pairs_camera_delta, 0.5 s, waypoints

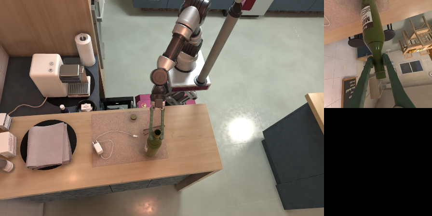R -26 125 974, -5 99 15, 99 3 15, 27. Camera 2219, 14 -45 -88

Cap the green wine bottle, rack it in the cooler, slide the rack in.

position x=+47 y=-54 z=-27 rotation rx=-0.3 ry=-1.1 rz=-2.4 grip=-27
